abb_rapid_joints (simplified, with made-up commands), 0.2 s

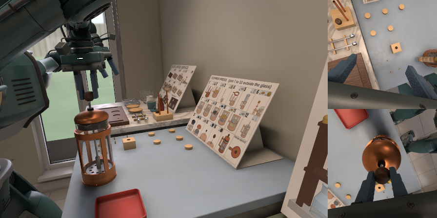R joints 118 21 -87 120 -61 88 -156, 283 -23 270, 1 0 -100, -97 25 -1, 29. L joints 122 80 -88 127 -73 90 21, 366 284 310, 36 -21 -91, -49 -87 0, 98. Torso joints 360. Base. Camera 326 -680 367, 26 93 -24, 96 -29 -6
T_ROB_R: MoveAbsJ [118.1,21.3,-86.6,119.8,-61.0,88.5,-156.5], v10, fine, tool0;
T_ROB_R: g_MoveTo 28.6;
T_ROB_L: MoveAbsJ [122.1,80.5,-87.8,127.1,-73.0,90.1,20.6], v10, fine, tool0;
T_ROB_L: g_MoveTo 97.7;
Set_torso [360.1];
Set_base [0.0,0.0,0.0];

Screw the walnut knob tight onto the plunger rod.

T_ROB_R: MoveAbsJ [117.9,22.2,-86.5,120.8,-61.1,88.6,-156.4], v30, fine, tool0;
T_ROB_R: g_MoveTo 9.7;
Set_base [0.1,0.0,0.0];
